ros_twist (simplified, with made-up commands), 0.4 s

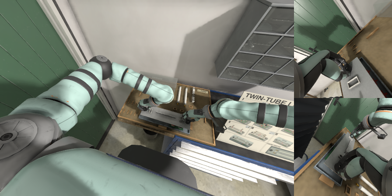R 364 -127 1043, 0 0 -100, 9 100 0, 12, tips 7 28 103, 20 54 105, 4 51 104. L 362 132 1045, 0 1 -100, 12 -99 -1, 15, tips 12 -26 104, 20 -55 105, 5 -52 104. Base. Head 18 52. Camera 67 21 1561, 58 19 -79, 31 -95 0

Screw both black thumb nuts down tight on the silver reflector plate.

right_twist: {linear: {x: 0.000, y: 0.000, z: 0.000}, angular: {x: 0.00, y: 0.00, z: 0.00}}
right_gripper: {position: 0.000}
right_thumb: {thumb_x: 0.000, thumb_y: 0.000, thumb_z: 0.000}
right_index: {index_x: 0.000, index_y: 0.000, index_z: 0.000}
right_middle: {middle_x: 0.000, middle_y: 0.000, middle_z: 0.000}
left_twist: {linear: {x: 0.000, y: 0.000, z: 0.000}, angular: {x: 0.00, y: 0.00, z: 0.00}}
left_gripper: {position: 0.000}
left_thumb: {thumb_x: 0.000, thumb_y: 0.000, thumb_z: 0.000}
left_index: {index_x: 0.000, index_y: 0.000, index_z: 0.000}
left_middle: {middle_x: 0.000, middle_y: 0.000, middle_z: 0.000}
cmd_vel: {linear: {x: 0.000, y: 0.000}, angular: {z: 0.000}}
head: {pan: 0.00, tilt: 0.00}
